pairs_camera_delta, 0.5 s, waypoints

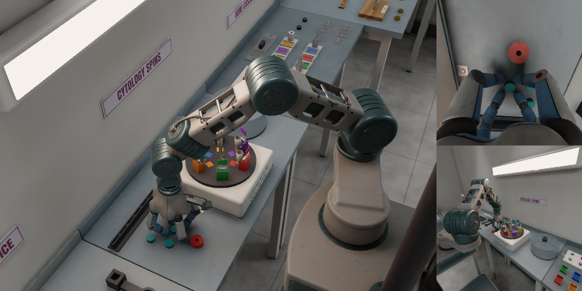R -115 215 1272, 1 72 70, -92 28 -27, 35, tips 0 -27 158, 27 0 157, 0 27 157, -27 0 157. Base. Camera 1055, -1 -72 -69

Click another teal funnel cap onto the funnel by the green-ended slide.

position x=+0 y=+1 z=+1 rotation rx=+0.0 ry=-0.4 rz=-0.3 grip=-16 thumb thumb_x=+0 thumb_y=+9 thumb_z=+0 index index_x=-9 index_y=+0 index_z=+0 middle middle_x=+0 middle_y=-9 middle_z=+0 ring ring_x=+9 ring_y=+0 ring_z=+0 | base forward=+0 left=+0 turn_left=+0.0
